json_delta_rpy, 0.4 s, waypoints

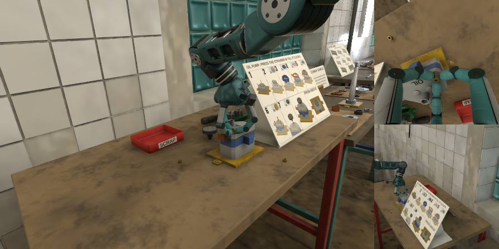R 543 -80 89, 1 1 -100, 72 70 1, 15, tips 0 -16 136, 14 8 136, -14 8 136. Base. Camera 101 353 346, 79 -51 -34, -56 -83 -8

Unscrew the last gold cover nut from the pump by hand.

{"arm": {"position": {"x": -1.2, "y": -0.2, "z": 1.2}, "rotation": {"roll": -0.3, "pitch": 0.7, "yaw": -6.6}, "grip": 0.04, "thumb": {"thumb_x": 0.0, "thumb_y": 4.8, "thumb_z": -2.0}, "index": {"index_x": -4.8, "index_y": -2.8, "index_z": -2.4}, "middle": {"middle_x": 4.6, "middle_y": -3.0, "middle_z": -2.0}}, "base": {"forward": -0.1, "left": 0.0, "turn_left": 0.0}}
